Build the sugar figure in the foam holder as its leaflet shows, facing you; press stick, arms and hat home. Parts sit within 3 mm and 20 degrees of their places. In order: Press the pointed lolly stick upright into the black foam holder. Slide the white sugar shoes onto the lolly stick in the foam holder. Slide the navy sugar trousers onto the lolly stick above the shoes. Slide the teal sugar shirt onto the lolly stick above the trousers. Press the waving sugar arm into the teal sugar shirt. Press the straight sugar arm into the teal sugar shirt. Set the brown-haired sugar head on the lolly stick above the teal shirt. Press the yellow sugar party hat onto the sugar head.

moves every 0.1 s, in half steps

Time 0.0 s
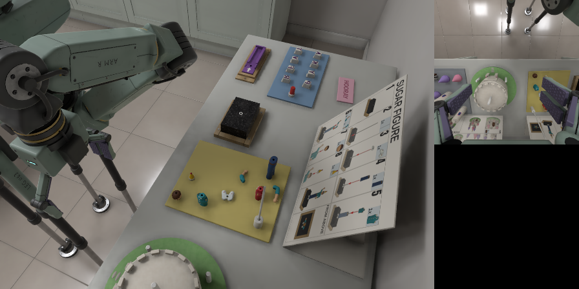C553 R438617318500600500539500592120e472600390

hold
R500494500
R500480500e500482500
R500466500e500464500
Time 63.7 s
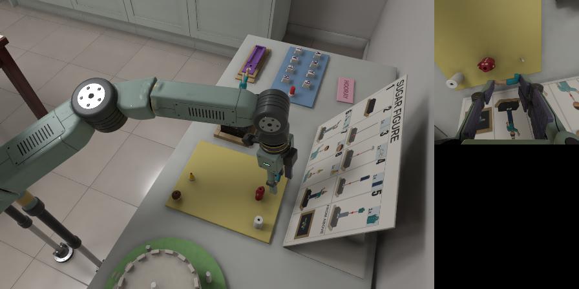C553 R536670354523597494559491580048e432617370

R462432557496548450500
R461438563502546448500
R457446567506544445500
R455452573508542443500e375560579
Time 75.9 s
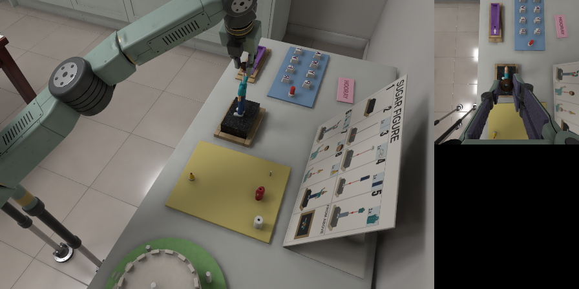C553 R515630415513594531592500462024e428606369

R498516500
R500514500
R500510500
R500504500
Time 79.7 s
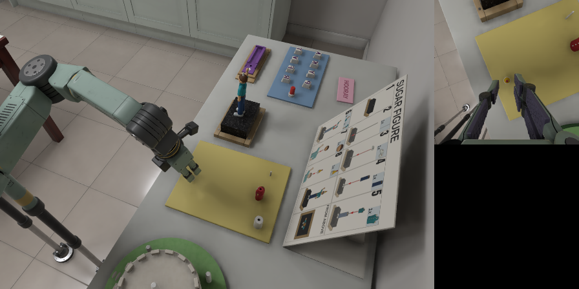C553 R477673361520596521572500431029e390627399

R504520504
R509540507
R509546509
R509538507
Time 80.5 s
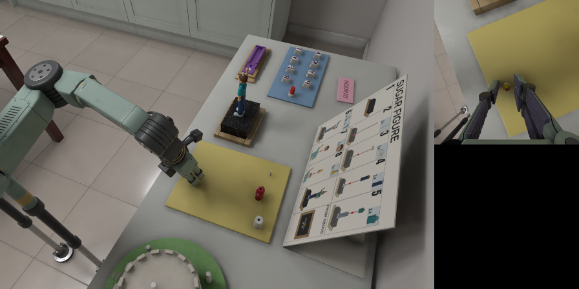C553 R479682363520596521572500431029e391631399

hold
hold
hold
hold
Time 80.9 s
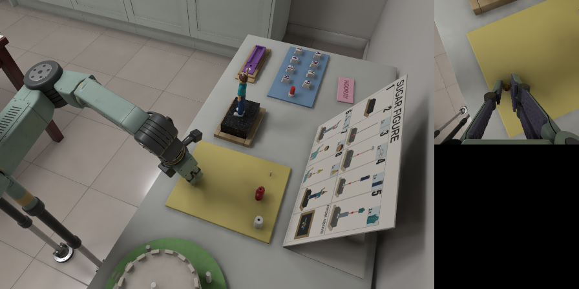C553 R479682363521596521572499431016e390632399

hold
hold
R507474512500502502500
R516444523500504502500
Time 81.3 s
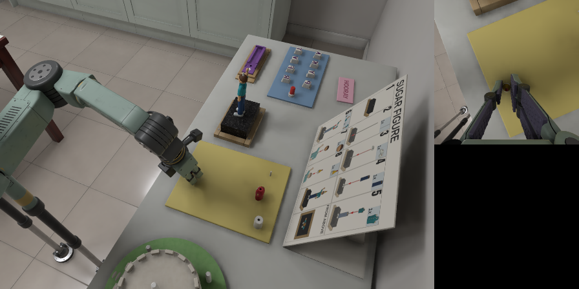C553 R479680364520596521572500430016e390631399

R529420542500504500500
R540412557500506500500
R549410567500506500500
R551414570502506498500
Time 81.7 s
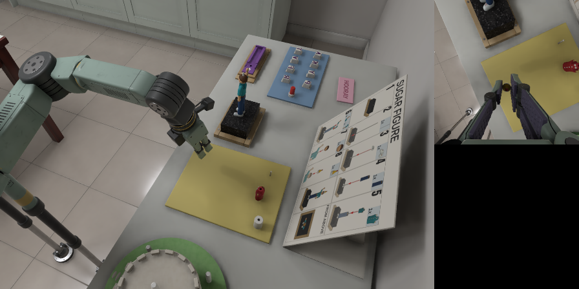C553 R487662375520596519569500427016e393623397

R549416573502506498500
R552416576502506498500
R554422576502506500500
R556422578502506500500
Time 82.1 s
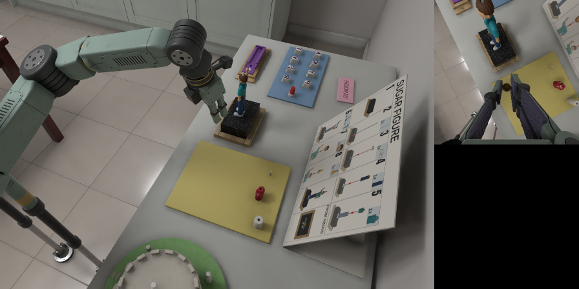C553 R498645391521596518565500424016e400615392

R558424582502506498500
R556432582504506498500
R551448572504504498500
R547460565504504498500
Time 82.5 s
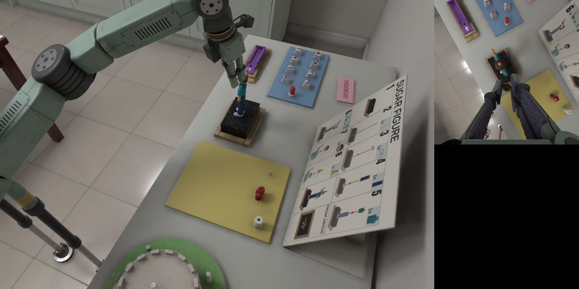C553 R509630408522596517562499421016e415608381

R536480552
R523500534
R514508521
R509506511502500500500
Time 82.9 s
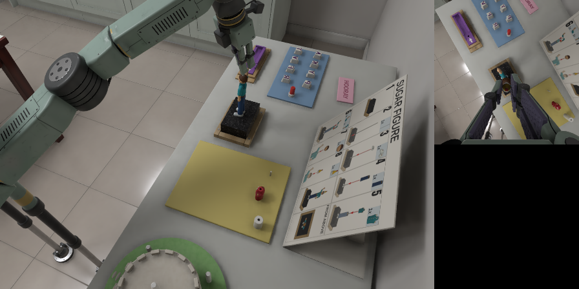C553 R515629416523596517561500421016e425607372

hold
hold
hold
hold
R500502500
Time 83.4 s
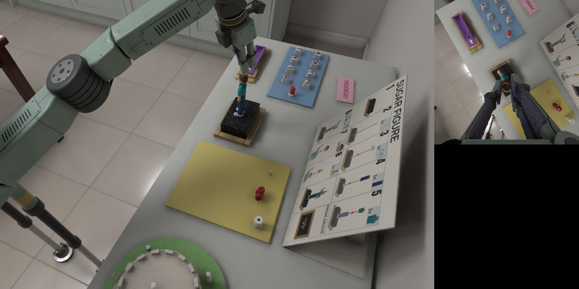C553 R515629417523596518561500421016e426607371

hold
hold
R500506500
R500512500
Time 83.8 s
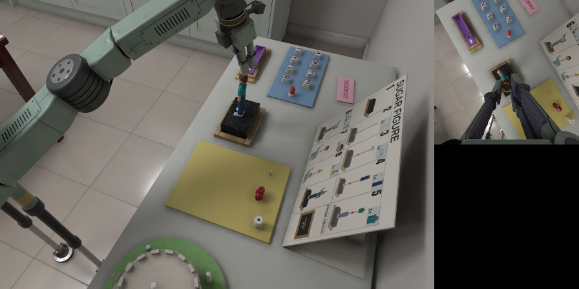C553 R515629416523596518561500421016e425607372

R500516500
R500514500
R500508500
hold
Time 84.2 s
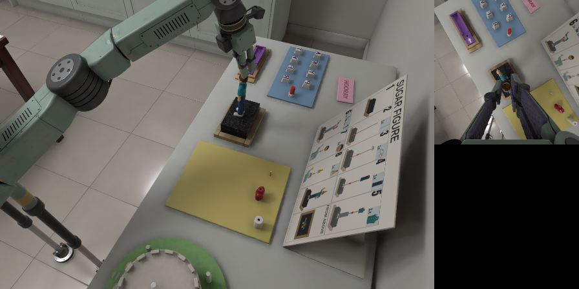C553 R515632417523596518561500421016e424609374

hold
R500504500
R500508500
R500510502
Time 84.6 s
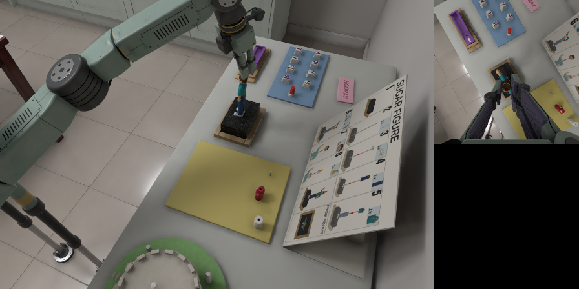C553 R515633416523596518561500421016e423609375

R498510502
R498508500
hold
hold
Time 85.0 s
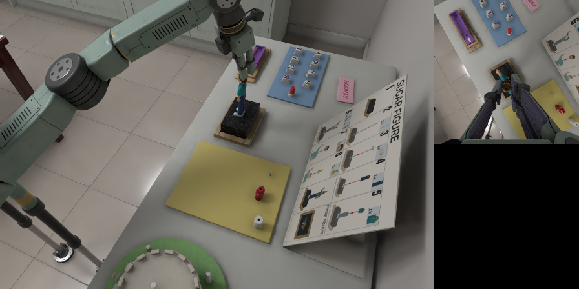C553 R515633417523596518561500421016e422610376

R502502500
R502496500
hold
hold
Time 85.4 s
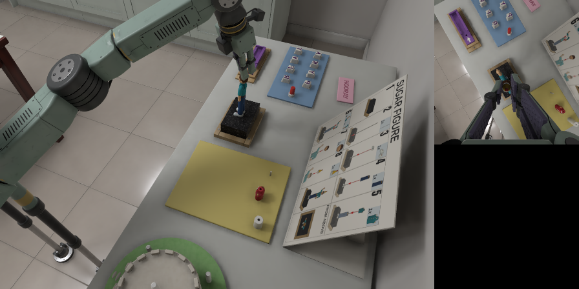C553 R515633416523596518561500421016e423609375

hold
hold
R498498500500500500511
hold
hold
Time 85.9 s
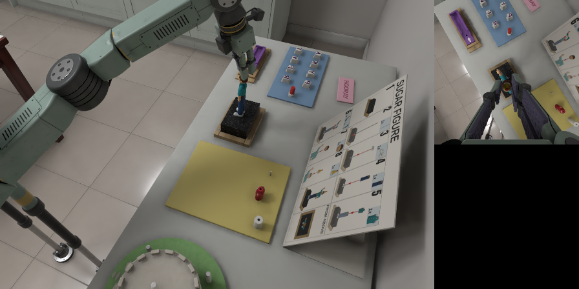C553 R515633417523596518561500421022e423609375

hold
hold
hold
R498482498
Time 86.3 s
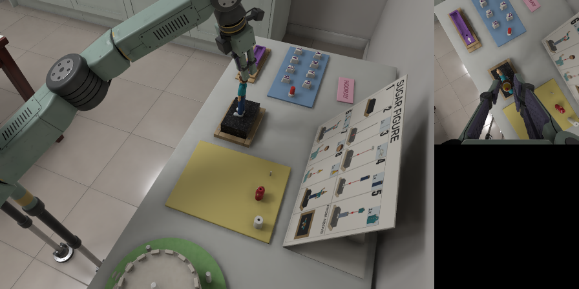C553 R515633417523596518561500421027e423609375

R496462496
R492446495
R487446491500500500517
R479456488
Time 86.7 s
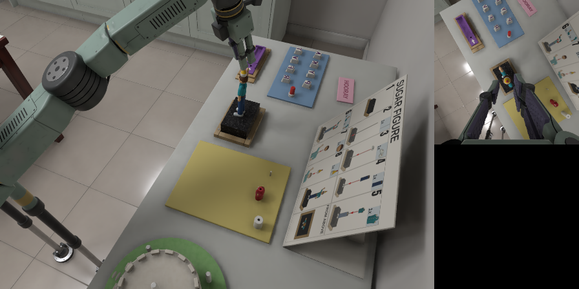C553 R513622415523596517561500420031e425604370

R469472482500500500540
R452482475500500500536e434502559
R442486472e430510561
R452484477e451510542
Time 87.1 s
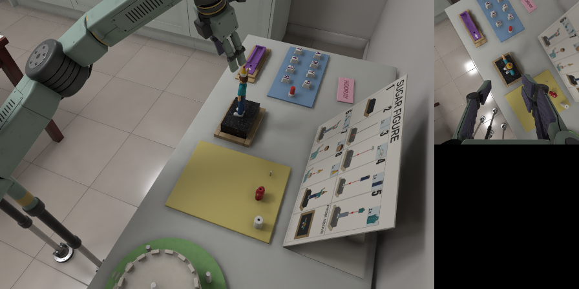C553 R503618410524595518561500421064e413604380

R471484486e477502518
R485490491
R494496494
R496498498
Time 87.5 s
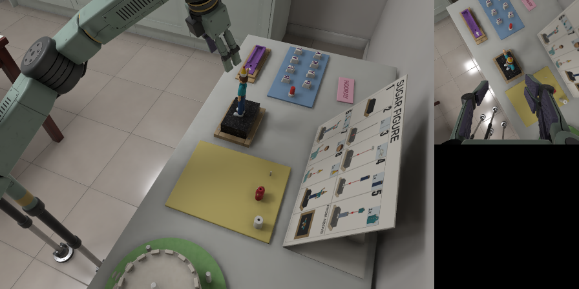C553 R500616408523596518561500420070e410604382

R498500500
hold
hold
hold
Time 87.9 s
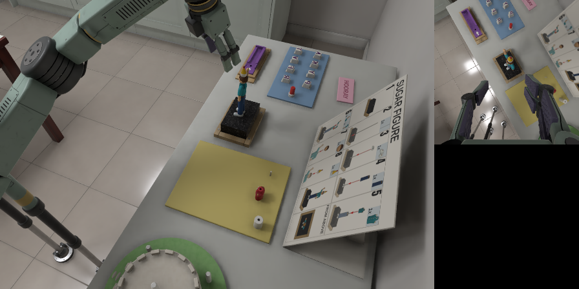C553 R500616408523596517561500420070e409604383

hold
hold
hold
hold
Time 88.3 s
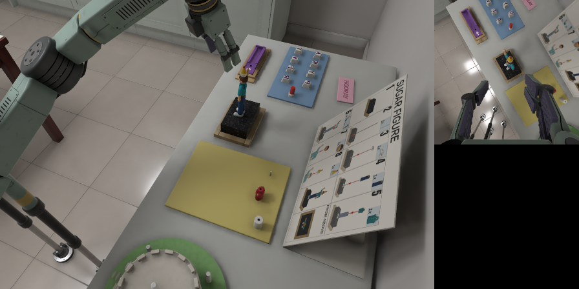C553 R500616408523596517561500420070e409604382

done
